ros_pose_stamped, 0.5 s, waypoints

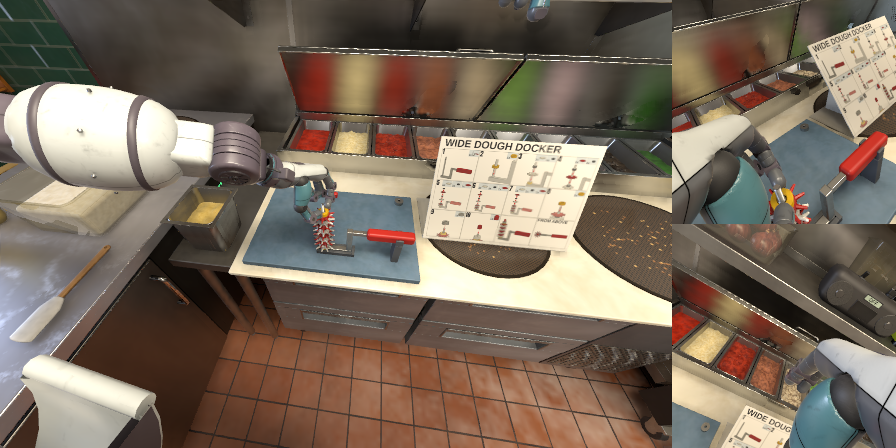R 682 -125 1461, 0 0 -100, 100 0 0, 119, tips 21 -14 152, 30 130 154, 6 130 155. L 562 156 1075, -4 -32 -95, -97 25 -4, 9, tips 24 -36 134, 27 -75 136, 9 -56 80. Base. Head 14 48. Camera 157 20 1499, 65 17 -74, 25 -97 0
right_pose: {position: {x: 0.6819, y: -0.1250, z: 1.4611}, orientation: {x: -0.707, y: -0.707, z: 0.001, w: 0.002}}
right_gripper: {position: 0.1190}
right_thumb: {thumb_x: 0.0213, thumb_y: -0.0136, thumb_z: 0.1519}
right_index: {index_x: 0.0300, index_y: 0.1296, index_z: 0.1536}
right_middle: {middle_x: 0.0057, middle_y: 0.1302, middle_z: 0.1545}
left_pose: {position: {x: 0.5622, y: 0.1559, z: 1.0754}, orientation: {x: 0.600, y: -0.783, z: 0.114, w: 0.116}}
left_gripper: {position: 0.0093}
left_thumb: {thumb_x: 0.0243, thumb_y: -0.0356, thumb_z: 0.1338}
left_index: {index_x: 0.0269, index_y: -0.0748, index_z: 0.1364}
left_middle: {middle_x: 0.0089, middle_y: -0.0557, middle_z: 0.0803}
base: {forward: 0.0000, left: 0.0000, turn_left: 0.000}
head: {pan: 0.253, tilt: 0.833}

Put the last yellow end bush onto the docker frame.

right_pose: {position: {x: 0.6821, y: -0.1249, z: 1.4609}, orientation: {x: -0.707, y: -0.707, z: 0.001, w: 0.002}}
left_pose: {position: {x: 0.5697, y: 0.1370, z: 1.1021}, orientation: {x: 0.608, y: -0.778, z: 0.112, w: 0.114}}
left_gripper: {position: 0.0146}
left_thumb: {thumb_x: 0.0243, thumb_y: -0.0319, thumb_z: 0.1337}
left_index: {index_x: 0.0258, index_y: -0.0814, index_z: 0.1363}
left_middle: {middle_x: 0.0089, middle_y: -0.0547, middle_z: 0.0853}
base: {forward: 0.0000, left: -0.0001, turn_left: 0.000}
head: {pan: 0.252, tilt: 0.830}
